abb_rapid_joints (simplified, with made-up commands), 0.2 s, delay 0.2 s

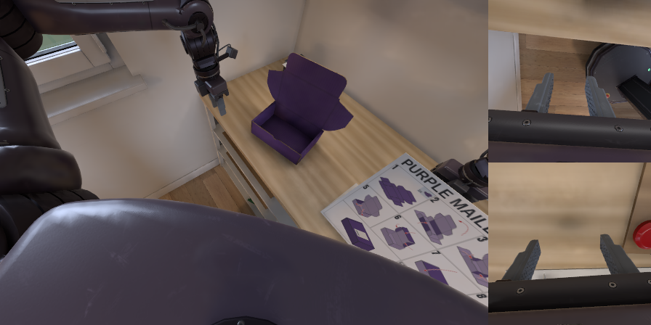R joints 110 74 -129 84 -70 8 -43, 446 -506 87, 0 0 -100, -61 -79 0, 76. L joints 114 42 -118 94 -72 21 -79, 522 214 192, 0 -10 -99, -64 -76 8, 40. Torso joints 739. Base. Camera 118 15 630, 45 12 -88, 26 -97 0
T_ROB_R: MoveAbsJ [110.5,73.7,-129.4,83.9,-70.5,7.7,-42.9], v10, fine, tool0;
T_ROB_R: g_MoveTo 76.2;
T_ROB_L: MoveAbsJ [114.4,42.3,-118.3,94.2,-72.3,20.6,-79.2], v10, fine, tool0;
T_ROB_L: g_MoveTo 40.0;
Set_torso [738.7];
Set_base [0.0,0.0,0.0];

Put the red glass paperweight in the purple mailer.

T_ROB_R: MoveAbsJ [113.8,89.6,-128.3,84.0,-75.2,1.7,-57.9], v400, fine, tool0;
T_ROB_L: MoveAbsJ [114.3,42.3,-118.4,94.0,-72.3,20.7,-79.4], v10, fine, tool0;
Set_base [0.2,0.1,0.0];
